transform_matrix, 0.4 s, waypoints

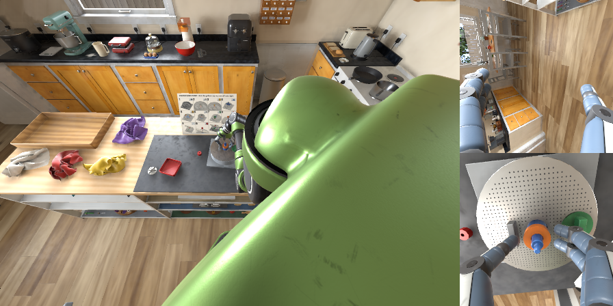R 463 -538 113, 0 0 -100, -84 -54 0, 51, tips 0 -35 146, 12 33 147, -12 33 147. L 408 408 266, 71 41 -57, -49 -28 -82, 126, tips 0 75 145, 12 -74 147, -12 -74 147. Base. Head -54 56. Camera 75 -59 922, 33 -45 -83, -81 -59 0
right matrix: 0.537 -0.843 -0.002 0.463 -0.843 -0.537 0.000 -0.538 -0.001 0.002 -1.000 0.113; gripper: 0.051; thumb: 0.000 -0.035 0.146; index: 0.012 0.033 0.147; middle: -0.012 0.033 0.147
left matrix: 0.500 -0.493 0.711 0.408 -0.866 -0.284 0.412 0.408 -0.002 -0.822 -0.569 0.266; gripper: 0.126; thumb: 0.000 0.075 0.145; index: 0.012 -0.074 0.147; middle: -0.012 -0.074 0.147
base: 0.000 0.000 0.000
head: -0.938 0.974

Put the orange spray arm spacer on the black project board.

right matrix: 0.537 -0.843 -0.002 0.463 -0.843 -0.537 -0.001 -0.538 0.000 0.002 -1.000 0.113; gripper: 0.025; thumb: 0.000 -0.021 0.146; index: 0.012 0.020 0.147; middle: -0.012 0.020 0.147
left matrix: 0.500 -0.493 0.711 0.407 -0.866 -0.284 0.412 0.408 -0.002 -0.822 -0.569 0.266
